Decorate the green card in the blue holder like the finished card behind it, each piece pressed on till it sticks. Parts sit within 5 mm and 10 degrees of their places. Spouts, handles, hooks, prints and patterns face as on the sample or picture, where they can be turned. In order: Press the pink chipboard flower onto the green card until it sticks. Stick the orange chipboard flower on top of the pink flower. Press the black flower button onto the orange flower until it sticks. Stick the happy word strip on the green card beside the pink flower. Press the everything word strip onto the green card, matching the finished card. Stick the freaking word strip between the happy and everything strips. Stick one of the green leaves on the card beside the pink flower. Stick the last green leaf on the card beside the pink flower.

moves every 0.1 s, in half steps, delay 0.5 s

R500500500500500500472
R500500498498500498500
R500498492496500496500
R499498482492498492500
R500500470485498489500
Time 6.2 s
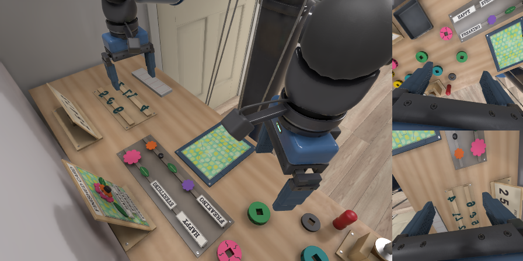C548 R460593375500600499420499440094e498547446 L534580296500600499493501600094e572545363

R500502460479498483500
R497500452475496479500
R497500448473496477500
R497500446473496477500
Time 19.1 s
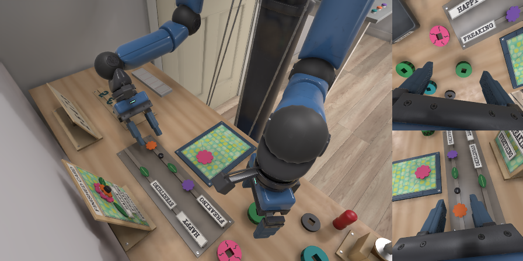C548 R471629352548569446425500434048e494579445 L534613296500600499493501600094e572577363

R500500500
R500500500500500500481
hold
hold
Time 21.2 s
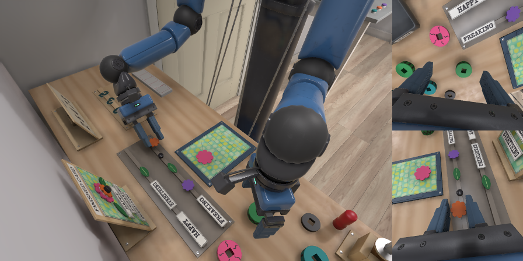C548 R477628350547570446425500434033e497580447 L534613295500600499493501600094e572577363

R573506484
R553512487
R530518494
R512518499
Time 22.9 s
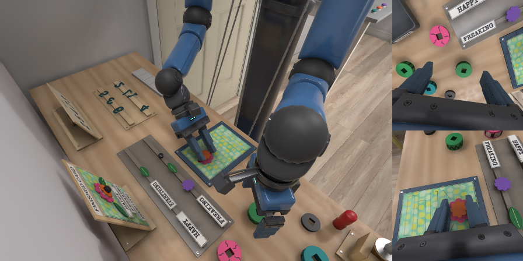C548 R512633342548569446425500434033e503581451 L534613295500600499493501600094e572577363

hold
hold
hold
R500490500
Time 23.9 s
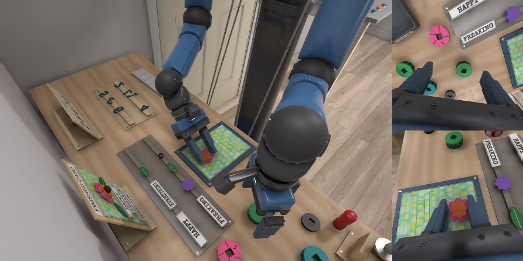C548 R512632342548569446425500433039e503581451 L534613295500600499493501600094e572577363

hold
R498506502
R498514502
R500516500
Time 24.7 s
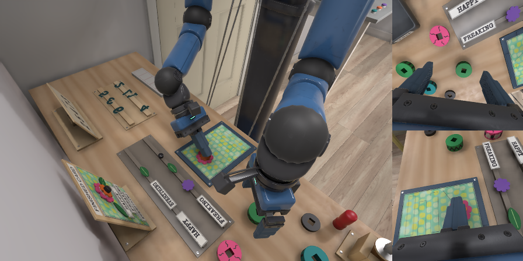C548 R512633343548569446425500433000e503581451 L534613295499600499493501600094e572577363

hold
R502518506
R500506508
R496492508
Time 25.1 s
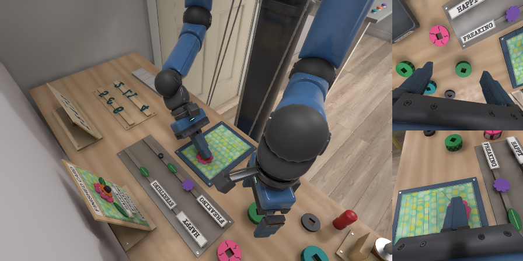C548 R512633342548568445425499434000e503581450 L534613296499600499493501600094e572577363

R488476503
R474464499502500500530
R446472499
R422484498
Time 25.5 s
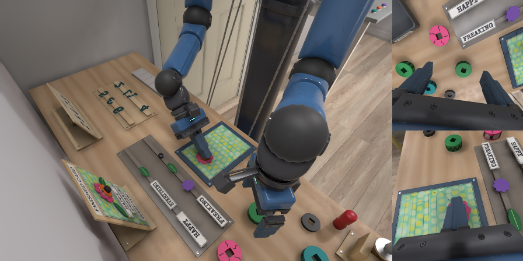C548 R512633342548568445425500434000e503581451 L534613296499600499493501600094e572577363

R410494499
R410498497
R422500498
R436500499
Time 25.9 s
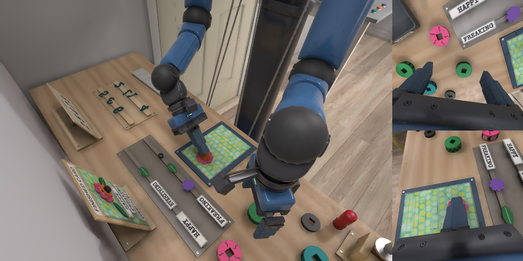C548 R508628343548570447425501434000e502581450 L534613295499600499493501600094e572577363

R458500500
R476500499
R488500499
hold
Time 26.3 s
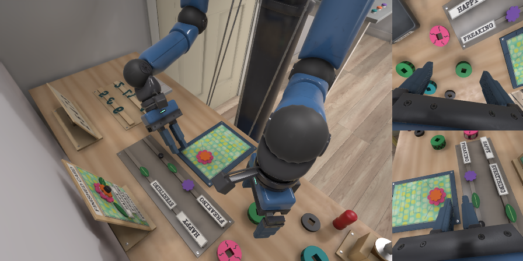C548 R488626342548569447425501434030e497579443 L534613295499600499493501600094e572577363

hold
R502510502
R502522504498500500500
R500528502
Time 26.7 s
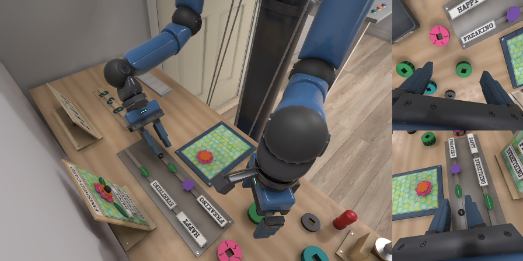C548 R480626342548570447425501434030e494578440 L534613296499600499493501600094e572577363

R500530502
R500522500
R500512500
hold
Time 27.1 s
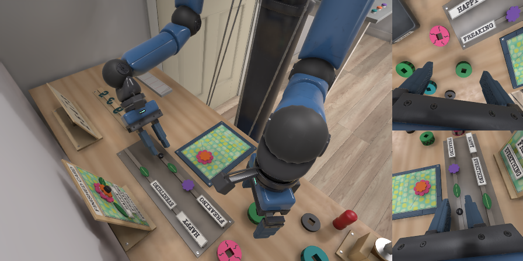C548 R480628342548570447425501433030e494579441 L534613295500600499493501600094e572577363

hold
R500500500500500502481
hold
hold
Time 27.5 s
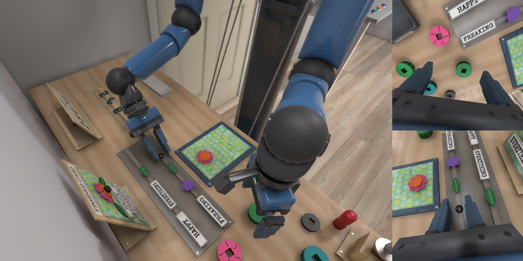C548 R480634342548569446425500434030e494578440 L534613295500600499493501600094e572577363

hold
hold
hold
R500498500500500500495
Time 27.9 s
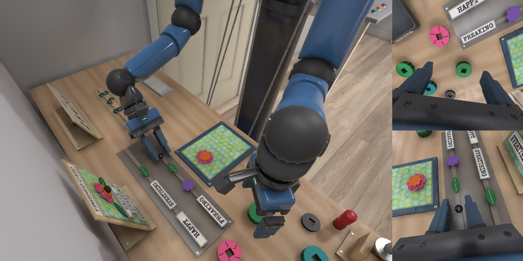C548 R480634342548570446425500434030e494578440 L534613296500600499493501600094e572577363

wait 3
R500492500
R502482502
R518472501
R538466500
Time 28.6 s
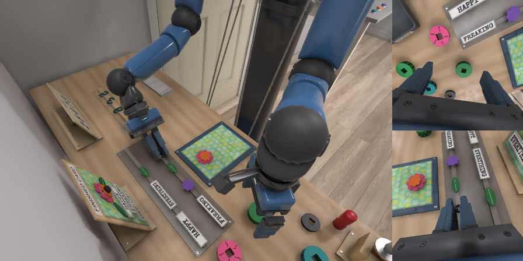C548 R480634342547570446425500434015e494578440 L534613295500600499493501600094e572577363

R562476501
R582488502
R592496501
R590500499
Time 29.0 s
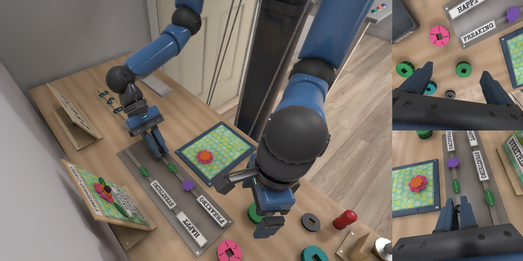C548 R481630342547570446425500434015e495579442 L534613295500600499493501600094e572577363

R576504500
R560506501
R536512502
R516514501
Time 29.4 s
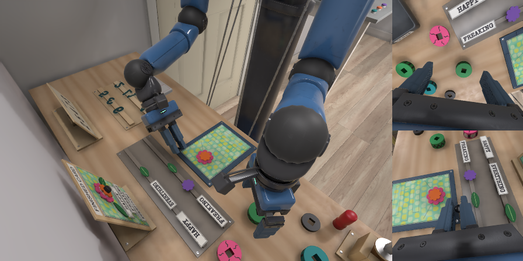C548 R498627342547570446425500434015e501580448 L534613296500600499493501600094e572577363

hold
R500502500
R500500500
hold
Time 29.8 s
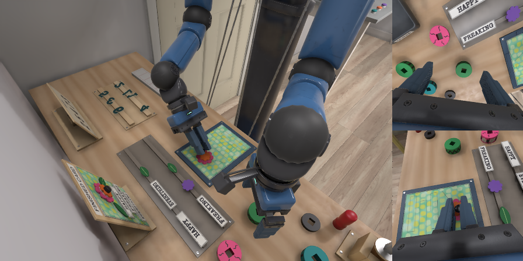C548 R511628343547570446425499434015e503581451 L534613295500600499493501600094e572577363

R500500500
R500508500
R500514498
R500514498
R500508500500502500510
R500504500500502500506
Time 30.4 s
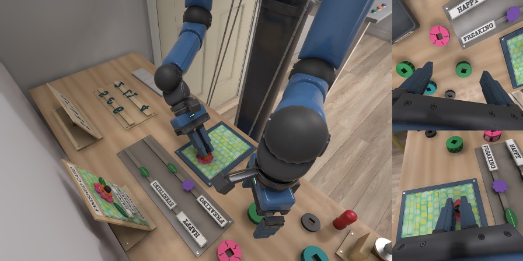C548 R512630343548570446425500434015e503581451 L534613295499600499493501600094e572577363

hold
hold
hold
hold
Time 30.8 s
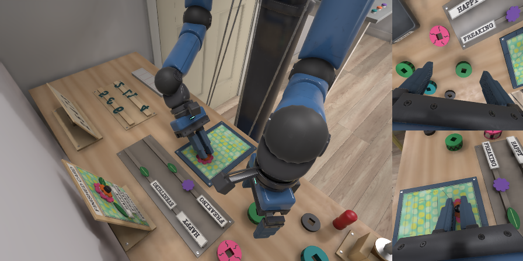C548 R512632342548570446425500434015e503581451 L534613295500600499493501600094e572577363

hold
hold
hold
R500486502
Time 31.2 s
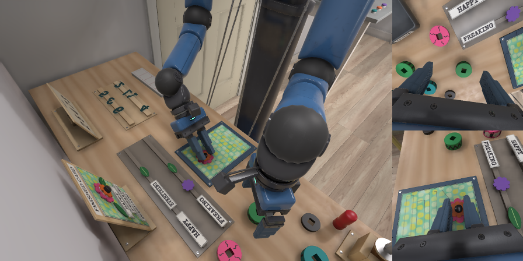C548 R512633342547570446425500434021e503581451 L534613296499600499493501600094e572577363

R500476502500500500479
R500482500
hold
hold
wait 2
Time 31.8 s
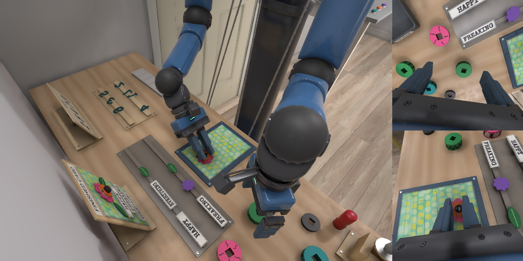C548 R512631342547570446425500434021e503581452 L534613295500600499493501600094e572577363

R500500500
R500506500
R500514502
R502518500
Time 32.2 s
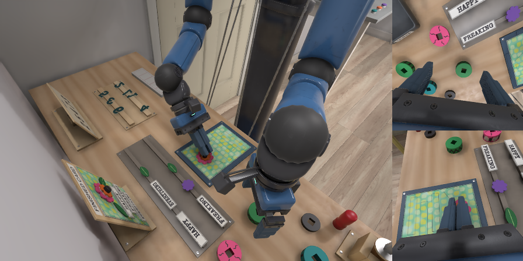C548 R512629342547570446425500434000e503581452 L534613295500600499493501600094e572577363

R502520500
R502520502
hold
hold
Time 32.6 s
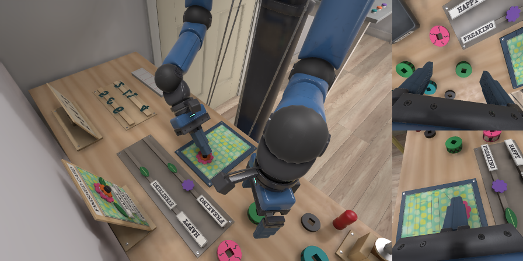C548 R512630342547570446425500434000e503581451 L534613296499600499493501600094e572577363

R500506506
R498492506
R495476488
R490466470500498500534
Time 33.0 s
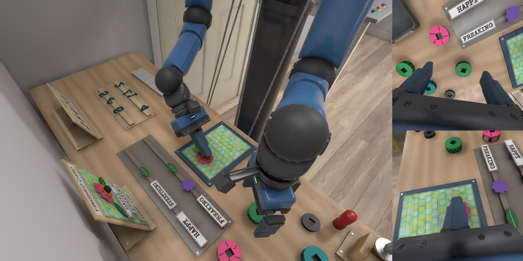C548 R512631342547568444425499434000e503581451 L534613296499600499493501600094e572577363

R481474443
R474488419500500498500
R469496406
R467502404498500498500
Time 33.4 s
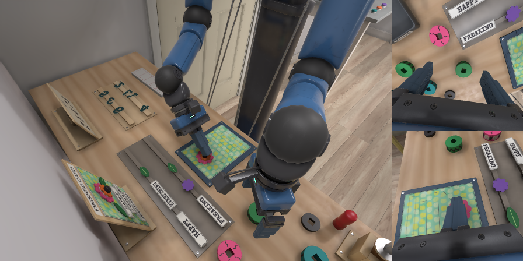C548 R512630342547569446425500434000e503581451 L534613295500600499493501600094e572577363

R467504404
R467502408498502500500
R472500419498502500500
R477502435
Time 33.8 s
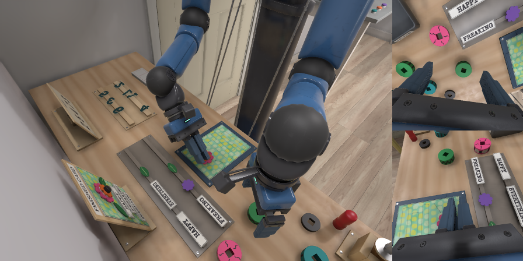C548 R506625325548569446425501434030e499577434 L534613296499600499493501600094e572577363

R484502455498500500500
R491502474
R495500490
R500498498
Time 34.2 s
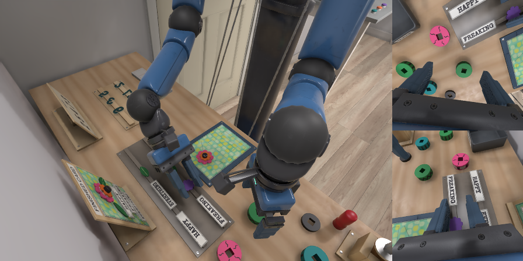C548 R500626307549567445425500434034e492567412 L534613295500600499493501600094e572577363

hold
hold
R500510500
R498522500
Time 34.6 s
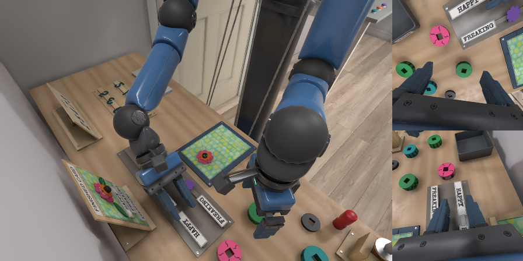C548 R497626298549567444425500434034e489560403 L534613295500600499493501600094e572577363

R498528502
R500532502
R500522500
R500512500
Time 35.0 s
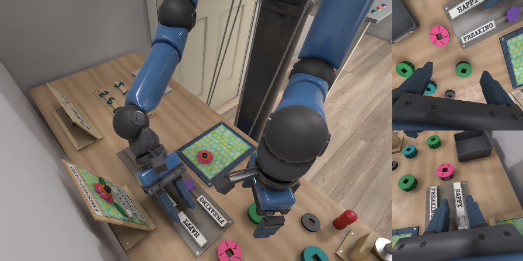C548 R497626298549567444425500434034e489560403 L534613296499600499493501600094e572577363

R500504500
hold
R500500500500500500482
hold
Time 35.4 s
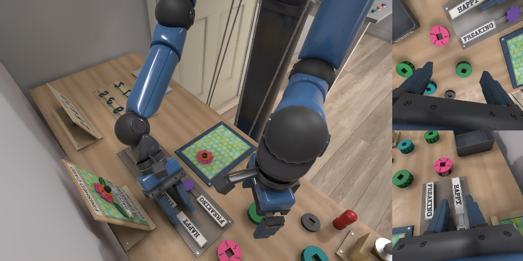C548 R497633298549567444425500434034e488556398 L534613295500600499493501600094e572577363

hold
hold
hold
hold
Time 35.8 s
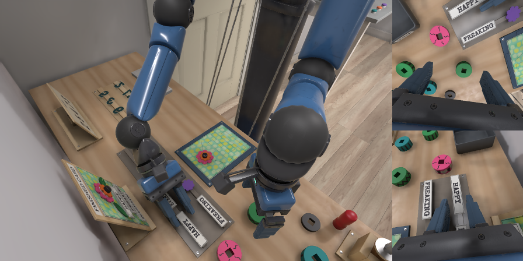C548 R497634298549567444425500434034e487555397 L534613295500600499493501600094e572577363

hold
hold
R502496502
hold
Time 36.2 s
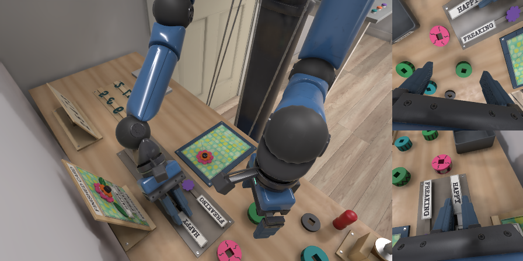C548 R497634298549567444425500434020e487555397 L534613295500600499493501600094e572577363

R502496500
hold
hold
R500500502
hold
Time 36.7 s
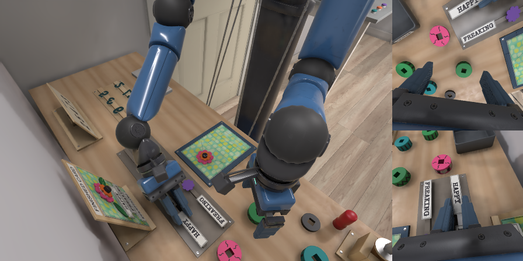C548 R497634298549567444425500434020e488556398 L534613295500600499493501600094e572577363

hold
hold
hold
R500498500
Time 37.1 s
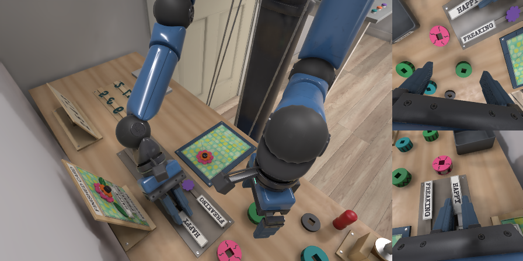C548 R497633298549567444425500434020e488556398 L534613296499600499493501600094e572577363

R500494500
R500490500
R498490500
hold
R500498502
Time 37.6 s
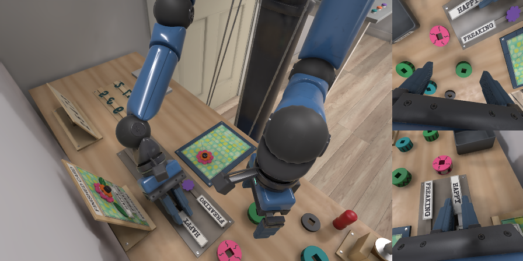C548 R497633298549567444425500434020e488556398 L534613295500600499493501600094e572577363

hold
hold
R500492500
R502482502
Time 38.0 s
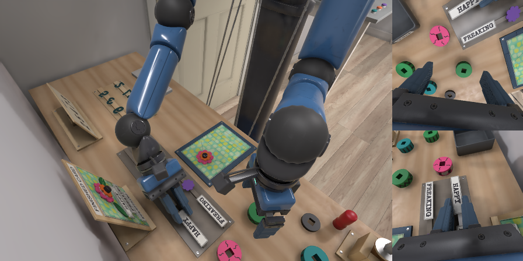C548 R497632298549567444425500434020e488557400 L534613295500600499493501600094e572577363

R507474516
R514470533
R521480559
R528490579
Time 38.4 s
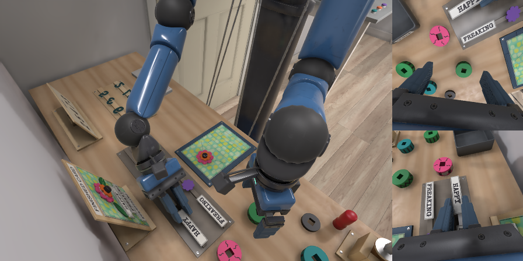C548 R497631298549567444425500434020e488558400 L534613295500600499493501600094e572577363

R535496588
R535500592
R535500592
R535500592
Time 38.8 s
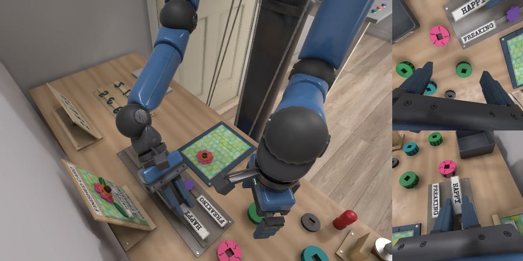C548 R499626303549567444425500434020e492568413 L534613295500600499493501600094e572577363

R535502592
R533502592
R533500588
R532502582
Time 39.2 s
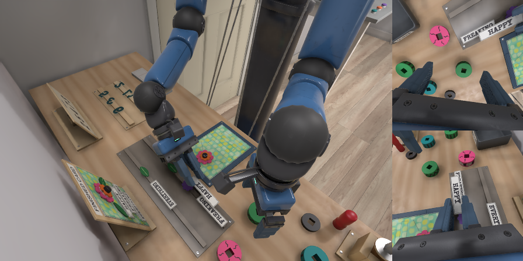C548 R506625323549567444425500434020e499578435 L534613296499600499493501600094e572577363

R526512567
R519520549
R509520528
R502518508
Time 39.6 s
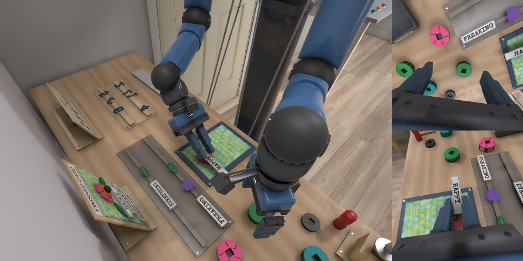C548 R513625343549567444425500434020e505581456 L534613295499600499493501600094e572577363

R500512500
hold
hold
hold
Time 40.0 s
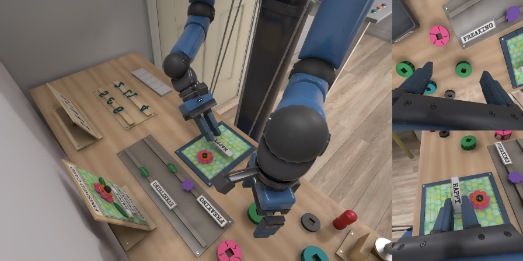C548 R518628357549567444425500434020e507581467 L534613296499600499493501600094e572577363

R500502500
R500508500
R500516500500502500500
R500520500
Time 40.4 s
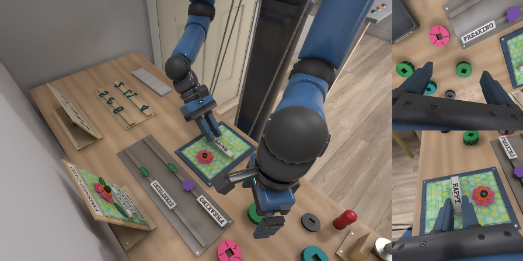C548 R518630357549567444425500434020e507581467 L534613295500600499493501600094e572577363

R500516502
R500510500500500500510
R500504500500502500505
hold
hold
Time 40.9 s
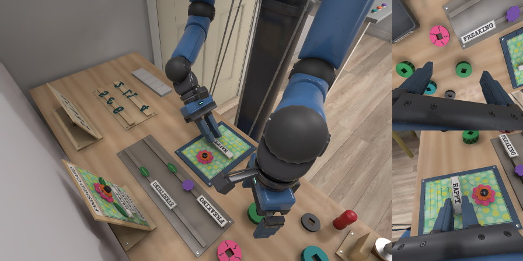C548 R518633357549567444425500434020e507581467 L534613295500600499493501600094e572577363

hold
hold
hold
hold
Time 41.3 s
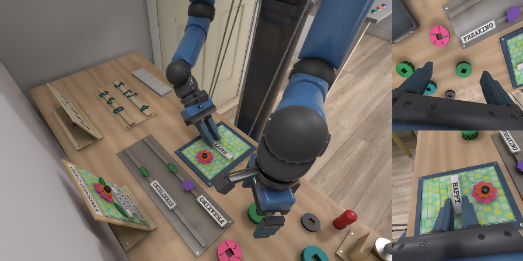C548 R518635357548567443424500435020e507581467 L534613296499600499493501600094e572577363

R500492500
R502484498500500500475
R511484487
R523490475
R526498471
R525502473
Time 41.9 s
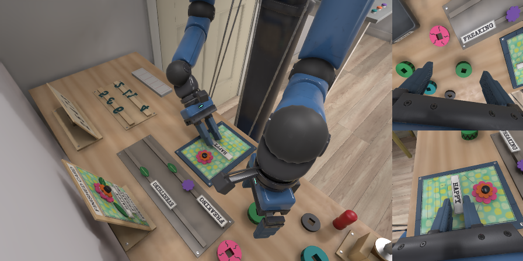C548 R518634357548567443424500435025e507581467 L534613295500600499493501600094e572577363

R515500481
R504502496
R500508500
R500514500
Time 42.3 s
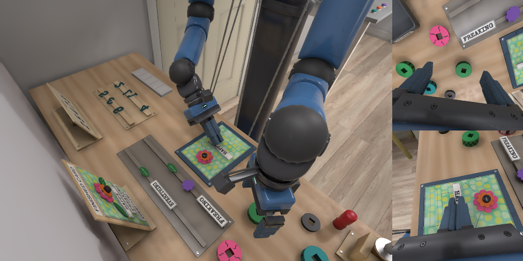C548 R522632353548567443424500435000e506581464 L534613296500600499493501600094e572577363

R502516498
R502518500
R502520502
hold
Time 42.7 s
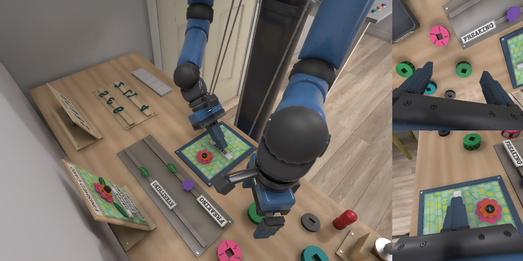C548 R524634350548567443424500435000e506581462 L534613296500600499493501600094e572577363

hold
hold
R498506506
R498494506
